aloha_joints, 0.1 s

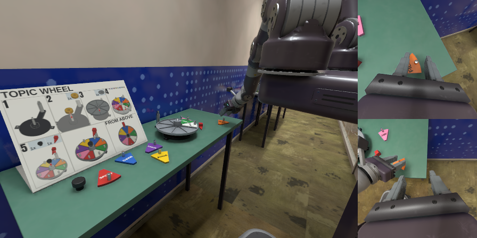R joints 33 25 49 86 89 33 34, 479 -315 186, 54 31 -78, 50 -87 0, 62. L joints -46 67 51 24 88 -24 118, 541 -179 60, 70 -14 -70, -21 -98 -1, 40. Torso joints 784. Base. Camera -139 621 361, 78 -53 -32, -55 -83 3
[-0.800, 1.164, 0.882, 0.419, 1.529, -0.412, 2.055, 0.42, 0.577, 0.432, 0.858, 1.493, 1.557, 0.584, 0.596, 0.66, 0.784, 0.000, 0.000, 0.000]

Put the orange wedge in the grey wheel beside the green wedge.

[-0.795, 1.236, 0.829, 0.398, 1.537, -0.404, 2.046, 0.42, 0.577, 0.433, 0.858, 1.493, 1.556, 0.584, 0.597, 0.66, 0.784, 0.000, 0.000, 0.000]
